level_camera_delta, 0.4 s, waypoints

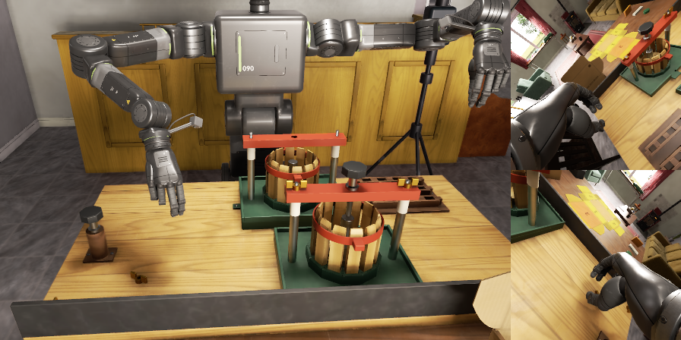R -189 515 798, 1 100 1, 36 1 -93, 30, tips 15 25 124, 23 69 126, 6 69 125, -10 40 66, -21 39 59. L 548 303 963, 0 100 0, 19 0 98, 19, tips 15 -29 125, 24 -64 126, 7 -64 126, -10 -40 66, -21 -39 60. Base. Camera 674, 0 46 89, 100 0 0

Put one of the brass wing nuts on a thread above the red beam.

R437577444499569501501t500500500i500500500m500500500r500500500l500500500 L500500500500498499500t500500500i500500500m500500500r500500500l500500500 B500500500
